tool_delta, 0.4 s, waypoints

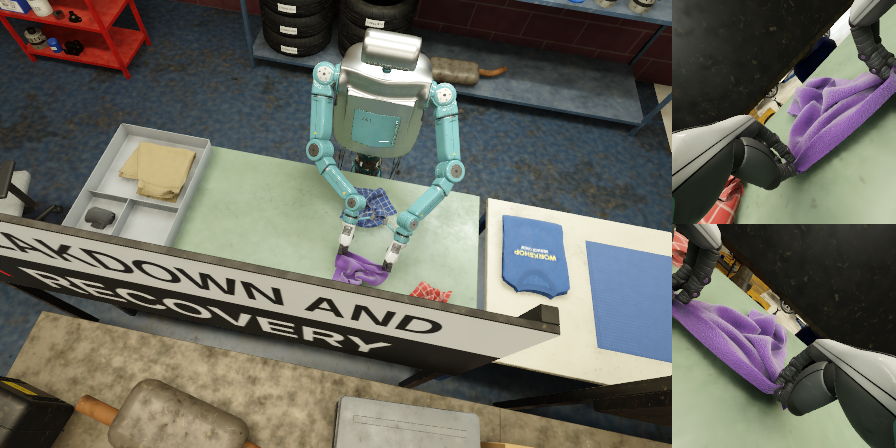R 113 1548 684, -7 98 -18, -35 -19 -92, 0, tips 14 44 121, 20 57 125, 5 56 124. L 289 1548 615, -8 98 -17, 35 19 92, 0, tips 15 -43 123, 21 -57 126, 2 -52 124. Base. Camera 1585, 4 89 46, 100 -5 0

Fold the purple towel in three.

R499507473500500500500t505526486i500478490m500489495 L498493471500500500500t504470484i498526488m502510495 B500500500
